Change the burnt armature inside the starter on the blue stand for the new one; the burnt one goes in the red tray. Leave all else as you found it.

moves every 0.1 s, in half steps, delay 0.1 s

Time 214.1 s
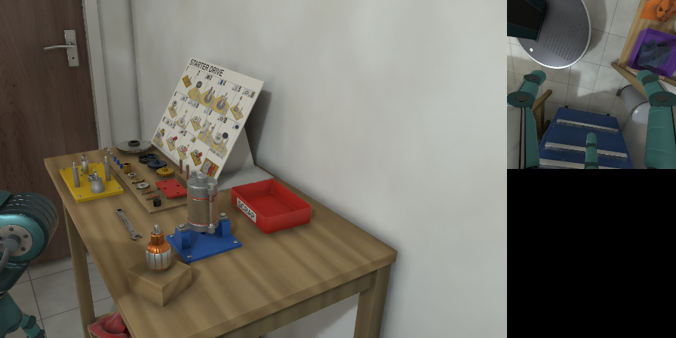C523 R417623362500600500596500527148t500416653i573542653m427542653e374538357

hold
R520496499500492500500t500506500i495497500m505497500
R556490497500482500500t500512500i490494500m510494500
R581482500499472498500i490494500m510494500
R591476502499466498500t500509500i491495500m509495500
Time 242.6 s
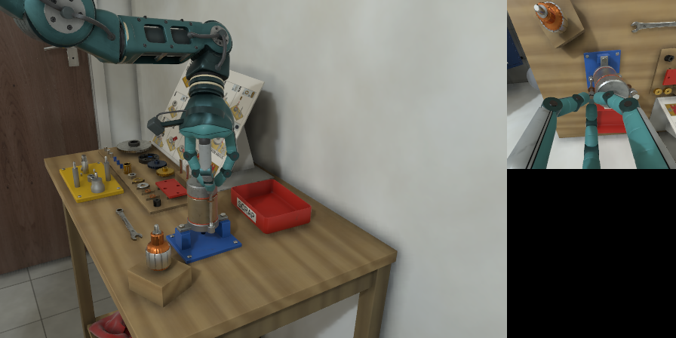C523 R480584442504600503497497600008t500487653i511506653m490506652e430510416

R500500500497402497500t500509495i488493493m510494494
R500500500495400497500t500510495i487493492m511494493
R500500500496402495500i488493493
R500500500496402495500
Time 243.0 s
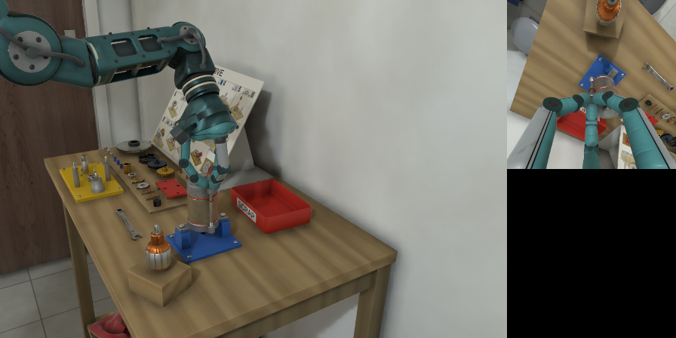C523 R480584443503600503433500574006t500488652i510506651m491505651e419522410

R500498500496402495500
R500498500496402495500
R500500500497402497500
R500500500497402497500
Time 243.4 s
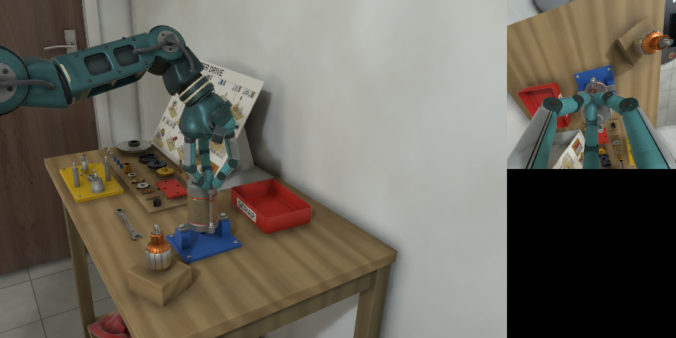C523 R480584443504600503401503513005t500489652i510506651m491505651e411530401

R500498500496406495500t500508496i490494494m508495495
R500492500497434497500t500503498i496497497m503498498
R501484502499474498500t500499500i501500500m499500500
R501484502501530502500t500499500
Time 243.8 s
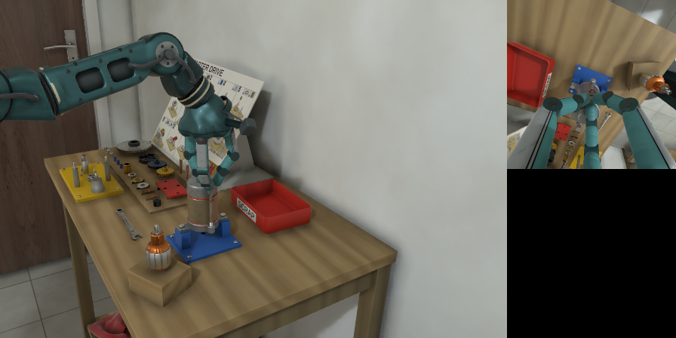C523 R480583443504600502409505459006t500489651i510506652m491505651e409533395

R497494500503580503500t500497500i502501500m498501500
R499502498505608503500t500497501i503502501m497502501
R502502499505616503500t500497501
R503500500505618503500i502501501m497502502
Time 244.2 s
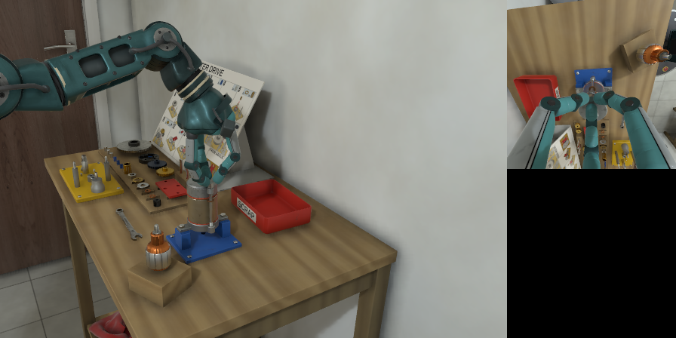C523 R480582442504600504403502525011t500486652i512507652m489506651e412530401

R501498502504616502500
R501498502506618500500t500499500
R500500500507618502500
R500500500508618504500
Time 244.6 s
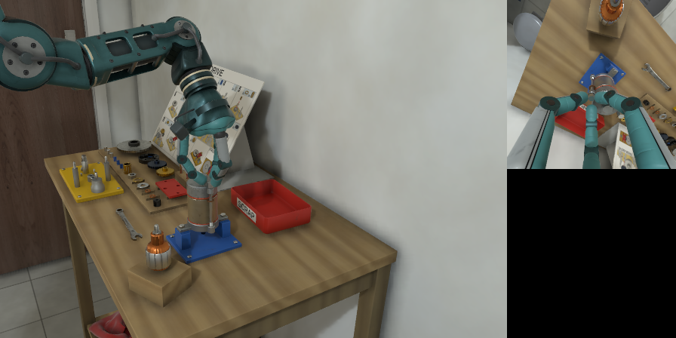C523 R480582443506600504455499589014t500484652i513507652m487508652e420521411

R500500500508616504500
R502498499505584503500
R502498496501538502500
hold
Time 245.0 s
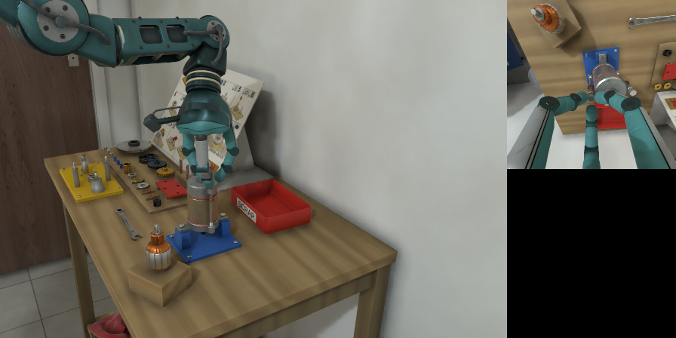C523 R480582442507600505512495599014t500484652i513507652m487508653e428513415

hold
hold
hold
R503508503498504504500t500504500i497498500m503498500
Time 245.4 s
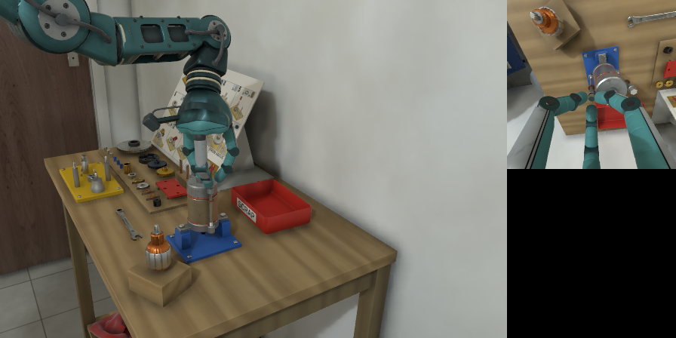C523 R480582442507600504512495599014t500484652i513507652m487508653e429512415

R501516502497500505500t500505500i496498500m504498500
R501512502497466503500
R498506501497426500500t500502499i496498498m504497498
R498500501497404497500t500506496i492495495m508496495
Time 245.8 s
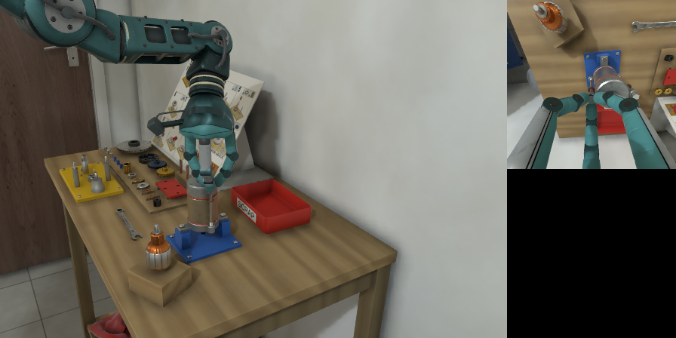C523 R480584443504600503497497600008t500487653i511506653m490506653e430510416

R498500501496400495500t500510494i487493492m512493492
R500500500496400495500t500511494
R500498500496400495500t500510495
R500498500496400495500
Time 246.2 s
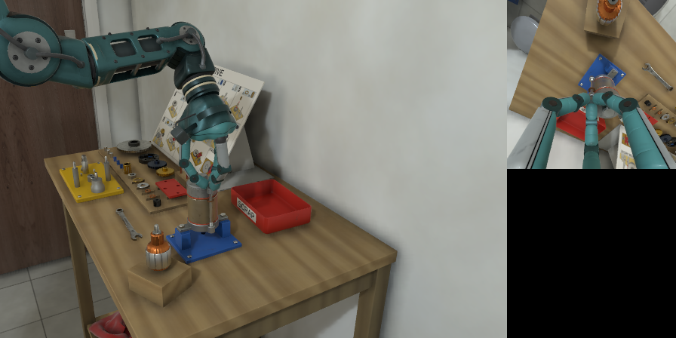C523 R480584443503600503425500567005t500488652i510506652m491505651e417525407

R500498500496402495500
R500498500496402495500m510494494
R500498500496402495500
R500498500496400495500
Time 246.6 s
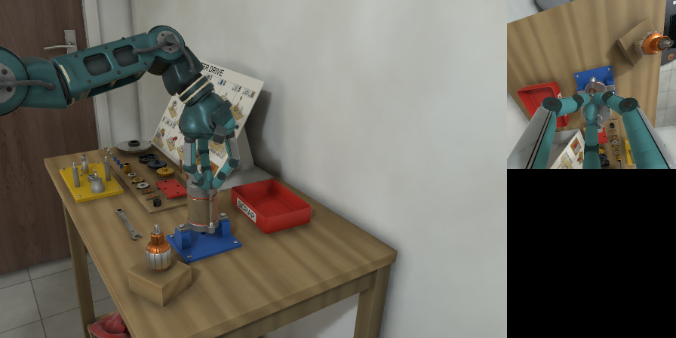C523 R480584443504600503401503510005t500488652i510506652m491505651e411530401

R502496499497406497500t500507497i491494495m508495496
R503490500499440498500t500502499i497498499m503498499
R503484500499484498500t500499500i501500500m499500500
R501486502501540502500t500498500
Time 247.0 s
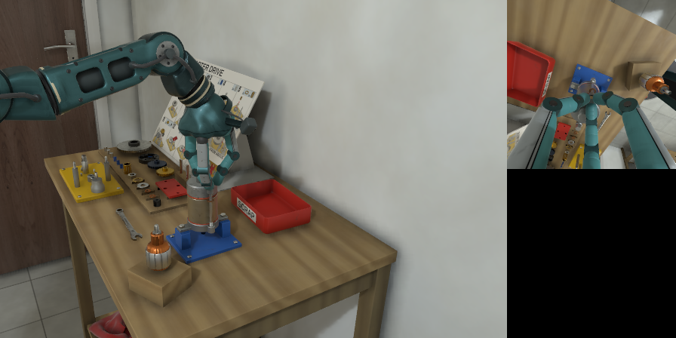C523 R480583443504600503409505459006t500489651i510506652m491505652e409533394

R497496500503584503500t500496500i502501499m498501499
R499502498505610503500t500497500i503502500m496502500
R500502500505616503500t500498501i503502501m496502501
R501500502505618503500t500499501
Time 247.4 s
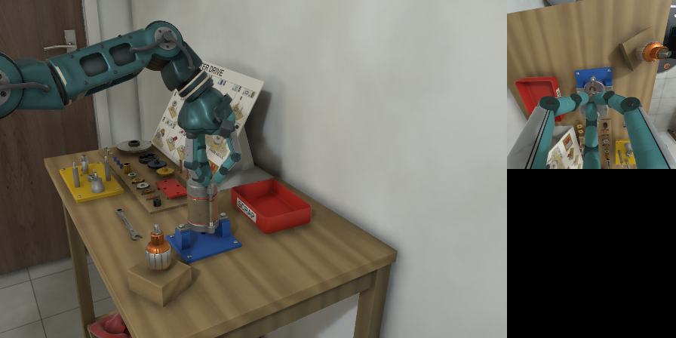C523 R480582442504600504402503518011t500485651i512507651m489506651e410531399

R501498502504620502500m498501501
R500498500507620502500
R500500500507618502500
R502500499508620504500
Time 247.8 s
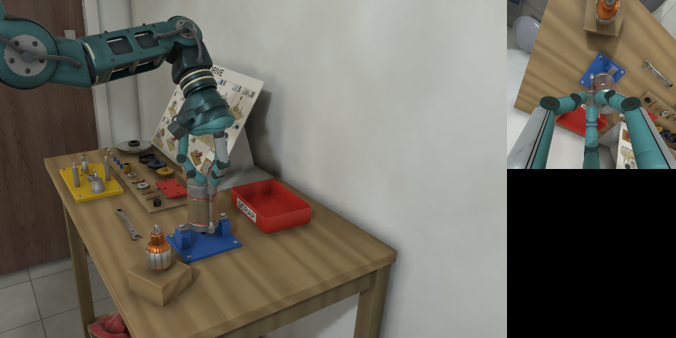C523 R480582443506600505450499586014t500484652i513508652m487508652e418523409

R502500499507616505500t500502500i499499500m501499500
R502506499502580506500t500505500i496498500m504498500
R502512499498532507500
R501512502497474503500t500501499i498499499m501499499
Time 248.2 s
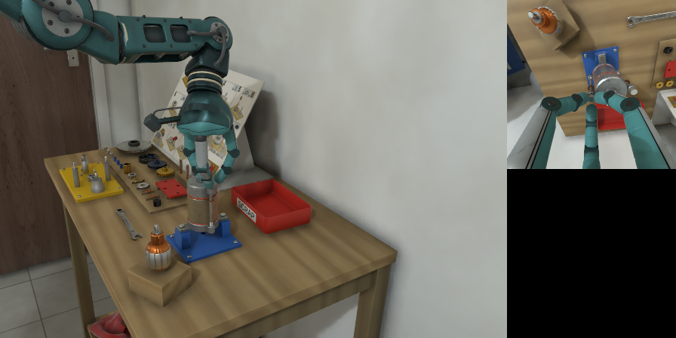C523 R480583442505600503515496599008t500488653i511506653m489506652e431509416

R500504503496430498500t500504498i494497497m505497497
R498502501495406497500t500509495i489494493m509495494
R500500500495400497500t500512494i487492492m512493493
R500500500497400497500i488493493
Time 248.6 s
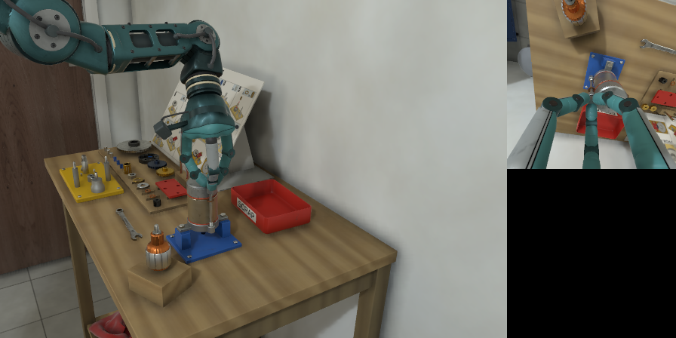C523 R480584443504600503458499591006t500488652i510506652m491505651e422519412

R500500500497400497500t500510495m510494494
R500500500496400495500
R500500500496400495500
R500500500496402495500
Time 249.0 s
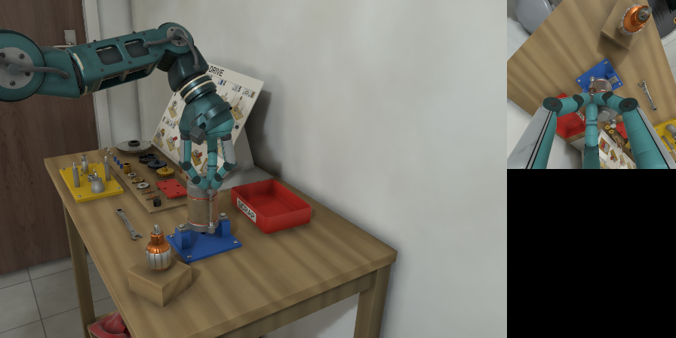C523 R480584443504600503412502547005t500488652i510506652m491505651e415526406

R500500500496402495500
R500500500496400498500
R500498500496404498500t500509496i490494494m508495496
R503492500497434497500t500504498i496497498m503498498
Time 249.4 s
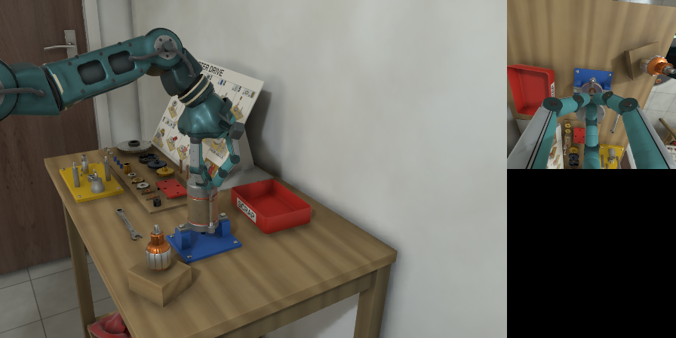C523 R480584443503600502402504478005t500488652i510506652m491505651e409532397

R501484502500474497500t500499500i501500500m499500500
R501484502503530500500
R497496500503580503500t500496501i502501500m498501500
R500502500504608505500t500496501i503502501m497502501
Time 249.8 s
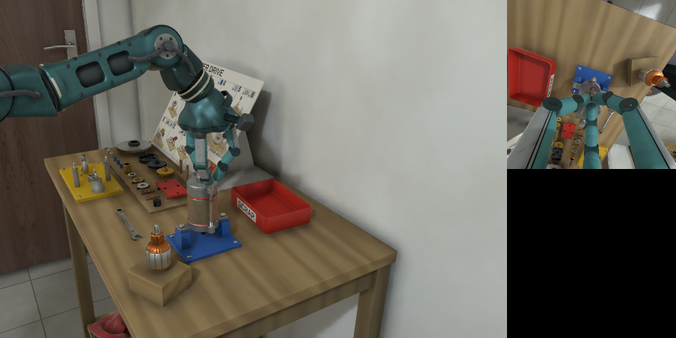C523 R480581443504600503403504475006t500488652i510506652m491505650e409533395

R502500499505618503500m496502501
R503498500504620502500i502501500
R501500502504620502500m498501501
R500500500507620502500i501501500m498501501
